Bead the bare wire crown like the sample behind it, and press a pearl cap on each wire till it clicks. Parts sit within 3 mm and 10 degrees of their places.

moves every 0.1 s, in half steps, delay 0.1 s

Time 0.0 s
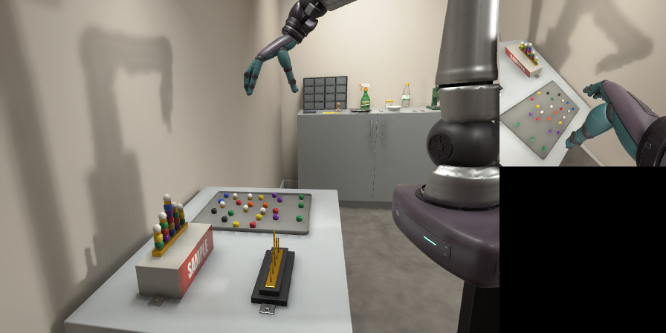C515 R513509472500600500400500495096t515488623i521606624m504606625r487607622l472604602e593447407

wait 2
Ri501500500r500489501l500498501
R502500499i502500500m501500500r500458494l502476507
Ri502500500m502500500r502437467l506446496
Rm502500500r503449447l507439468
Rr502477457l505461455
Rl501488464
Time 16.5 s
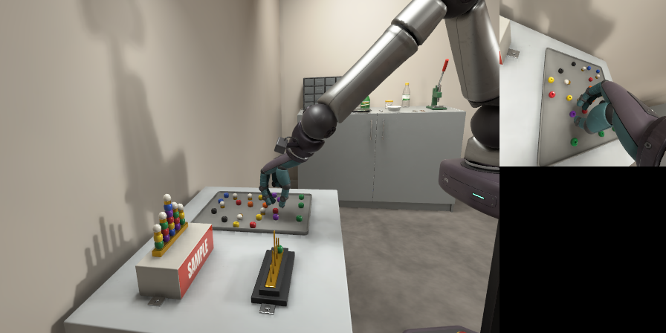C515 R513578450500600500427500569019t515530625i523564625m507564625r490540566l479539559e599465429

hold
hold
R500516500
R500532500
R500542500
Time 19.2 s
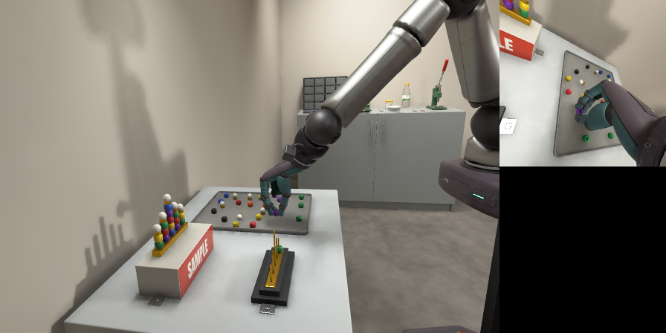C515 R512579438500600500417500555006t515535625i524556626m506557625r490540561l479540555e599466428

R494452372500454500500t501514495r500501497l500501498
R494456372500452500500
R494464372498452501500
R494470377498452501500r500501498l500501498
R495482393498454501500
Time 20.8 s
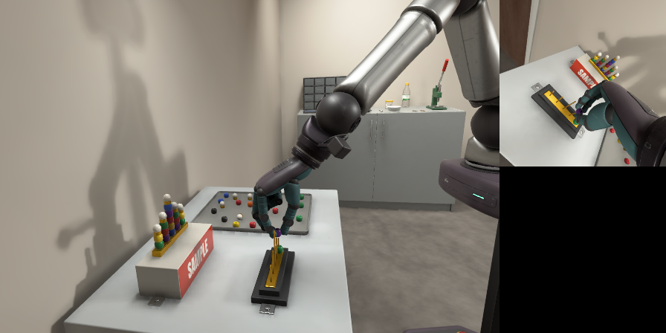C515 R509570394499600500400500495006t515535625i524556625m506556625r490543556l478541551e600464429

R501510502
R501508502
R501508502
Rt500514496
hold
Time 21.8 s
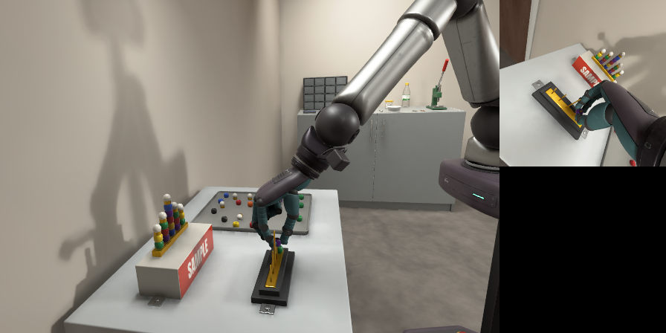C515 R509576394499600500400500495006t514535625i524556625m506556625r490543556l478541551e598466428

R504536502e488516477
R502526503e491514482
R503514501e494508490
Re497504495
hold
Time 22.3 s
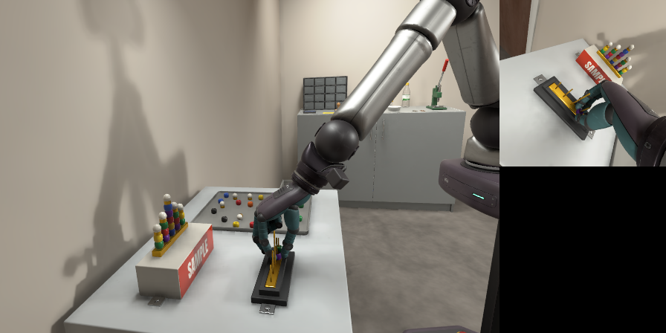C515 R509582394499600500400499495006t514535625i524556625m506556625r490543556l478541551e596469424

hold
Rt500507498i499496499m500496499
Rt501500500i500500501m500499500
Rt500498500i500502500m500502500
Rt500496500i500504500m500504500
Rt500494499i500507499m500507499r500499502l500499501
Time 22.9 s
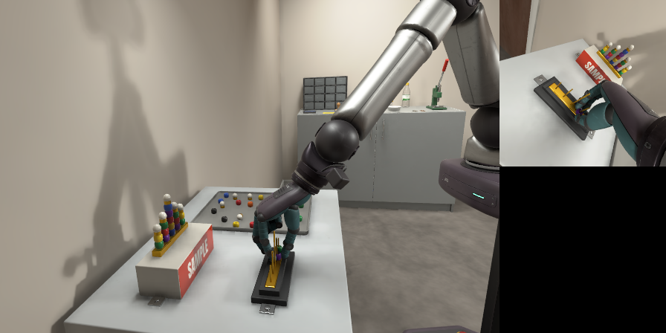C515 R509582394499600500400499495009t515533625i524557626m506558626r490543556l478541551e596469424

Rt500496499i500508499m500507499r501497503l501497503
Rm500504500r500499505l501498505
Rt501500500m500501500r500499504
R501486502i500499500m500499500r500501505
R501466502t500501500m500499500r500499505l500501503
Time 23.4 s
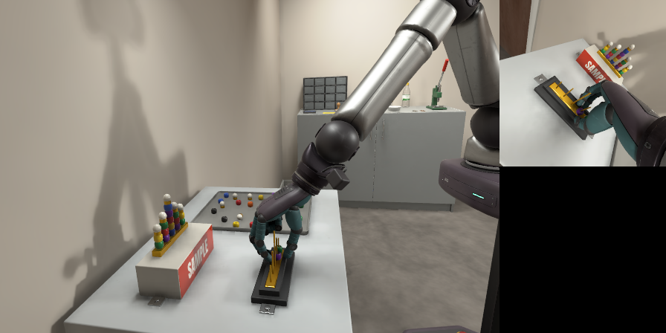C515 R509582394500600500400500495022t515529624i524566625m506565625r490541560l479539555e596469424

R500450504t500501500
R499444510r500500502l500500502
R493450530500498500500r500500501l500500501
R485456556499494498500l500500501
R475466589499492498500
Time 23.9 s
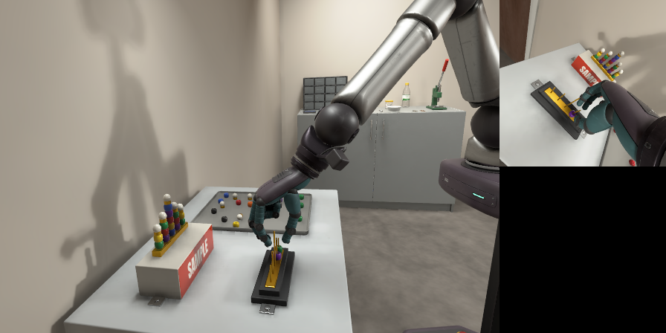C515 R509574395499600500400499495019t515530624i524564625m506564625r490541566l478539558e598465429

R469474609500488500500
R464482621500488500500l501499501
R464488624500486500500
R463494626498486501500
R464498628498486501500
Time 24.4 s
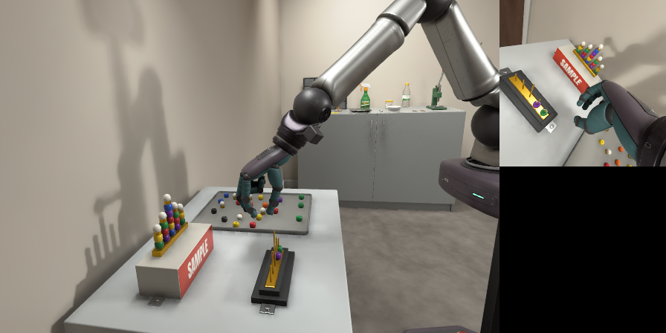C515 R502568417500600500401500487019t515530624i524564625m506564625r490540566l479539560e595464450

R462500629498488501500
R462502629500488500500
R461504627500488500500
R463506626500486500500e494564619
R463510626500486500500e495572614
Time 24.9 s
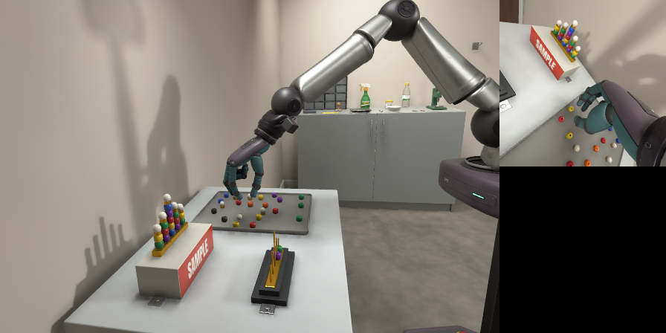C515 R493569444500600500403500477019t515530624i524564625m506564625r490540566l479539560e592472476

R463512626500486500500e495578606
R463514626500488500500
R464516624500488500500
R466518620500488500500
R467522614499488503500
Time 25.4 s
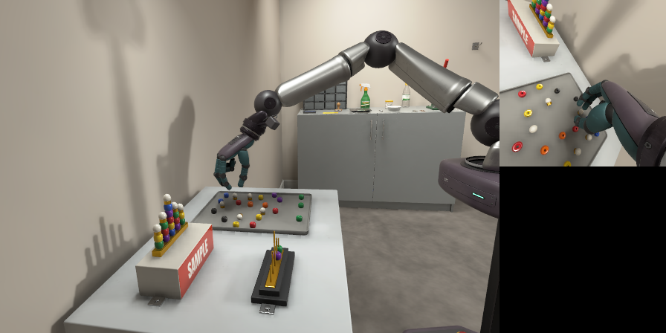C515 R485572472501600500405500468019t515530624i524564625m506564625r490540566l479539560e591488498

R470524603499488503500
R475524589501490502500
R483524564
R489522540500496500500
R495516519
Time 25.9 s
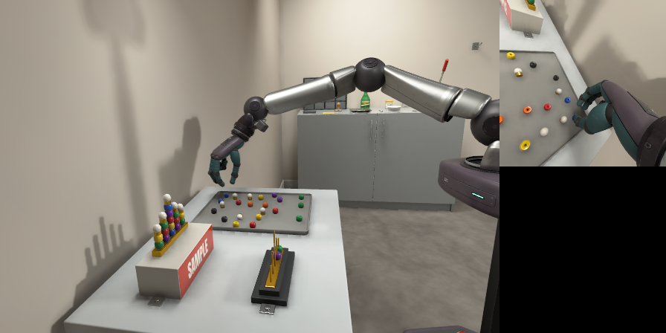C515 R478577494500600500408500460019t515530624i524564625m506564625r490540566l479539560e588506507

R498508508
R501502502
hold
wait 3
R502496496
R501496494
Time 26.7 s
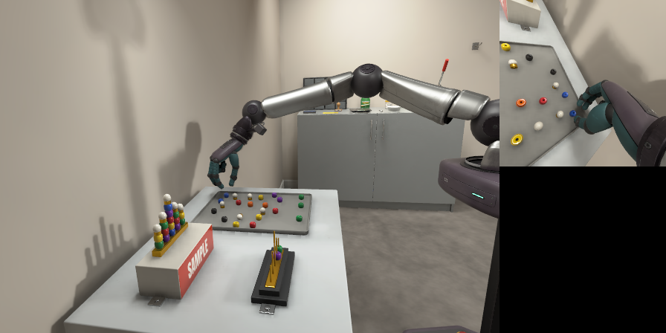C515 R477579496500600499409500459019t515530624i524564625m506564625r490540566l479539560e587508507

hold
hold
hold
R502514499
R502530499
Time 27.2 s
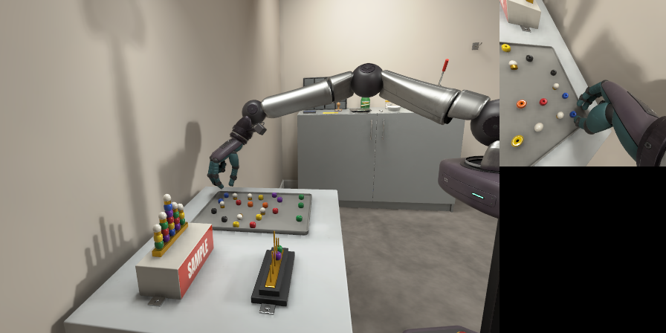C515 R477579496500600499409500459019t515530624i524564625m506564625r490540566l479539560e587507507

R502540499
R502536499
R502526499
R502516499
hold
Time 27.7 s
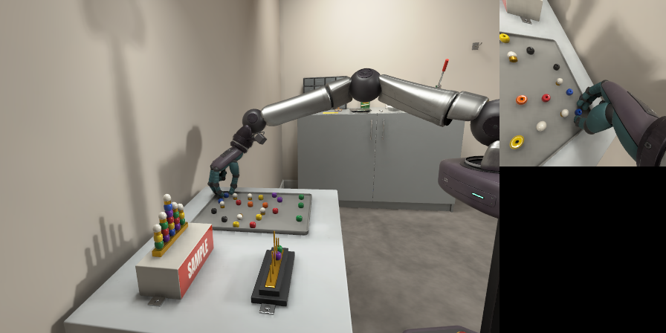C515 R477586496500600499409500459019t515530624i524564625m506564625r490540566l479539560e586511507

hold
hold
Rt500505500i500497501m500495500
hold
Rt500505500i500496500m500495500
Rt500505500i500494500m500495500
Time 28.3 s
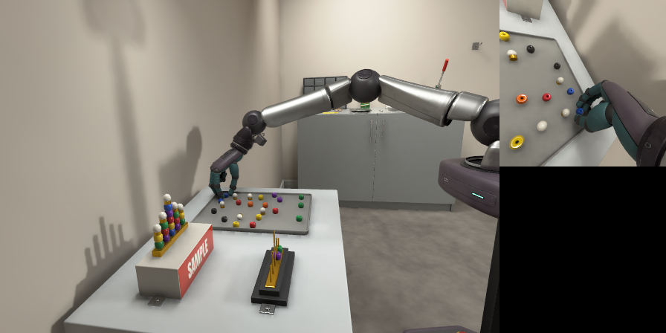C515 R477587496500600499409500459012t515534624i524562626m506560625r490540566l479539560e586511507

Ri500494500m500495500
Rt500501500i500498500m500499500
Rt500506497i499498498m500498498l500500499
Rt501512496i499497498m499496497r500500497l500500498
R503496498t501515495i499495498m499494497l501500497
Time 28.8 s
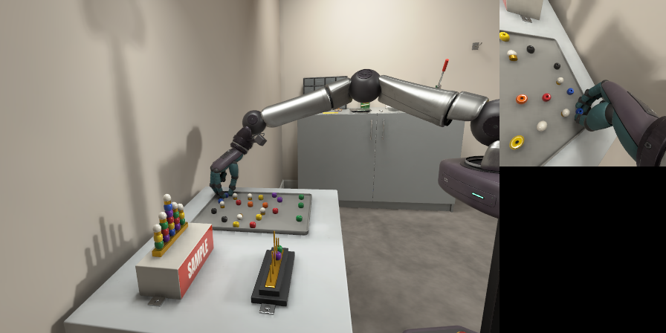C515 R477587496500600499409500459008t515535624i524559625m507558625r490540566l479539559e586511507

R505476492t501513496i499494498r500500497
R507452481t500511496r500500497l501501497e510472496
R515428456m500493497r500500497e515448491
R523420427r500500497l500500498e520428483
R529422399i498494498r500500497l500500498e520416471
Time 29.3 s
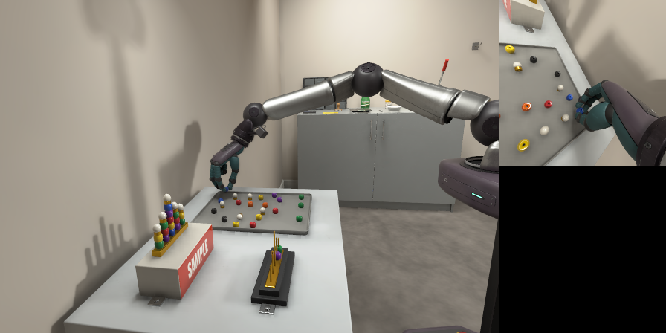C515 R478579491500600499409500459006t516537624i524559625m506558625r490540561l479540555e588507507

R533434386500502500500e519416462
R536446376r500501497l500501498e515420456
R537456374
R538462371
R539468373r499501499l500501499
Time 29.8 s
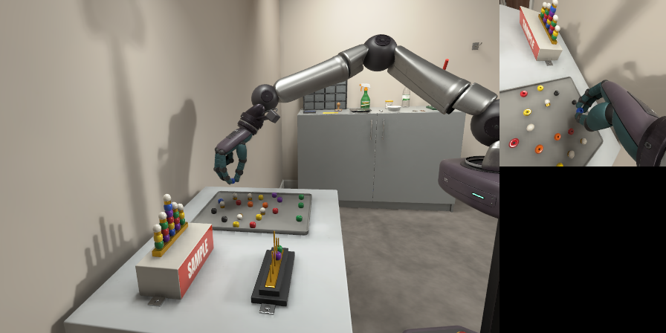C515 R485566466500600500408500460006t516537624i523559625m506557625r490541557l479540552e592489499

R539472370500502500500
R541474369
R540478367m500494498r500502499l500501499
R539482370e503458421
R538486368e502464419
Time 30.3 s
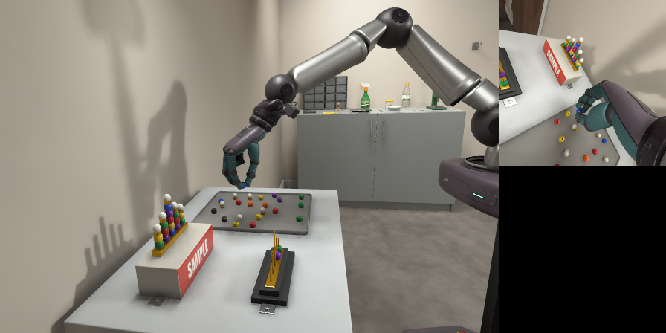C515 R494561438500600500408500461006t516537624i523559625m506558625r490542556l478542551e593474483

R539488370500502500500e502468416
R540490367
R541494369
R539498373
R536504379
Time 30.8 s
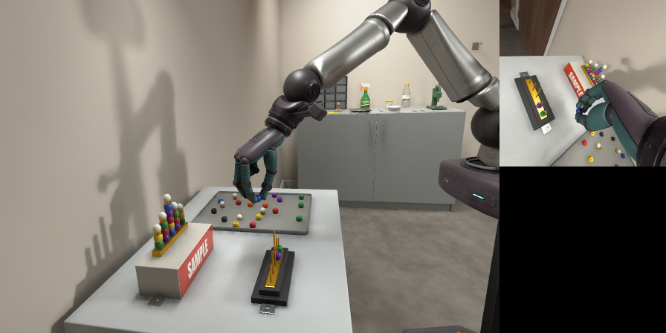C515 R502559409500600500408500462006t516537624i523559625m506558626r490543556l478542551e594467464

R531508394500502500500t499511497m500494497
R526512413
R520514441
R514516465
R508512486
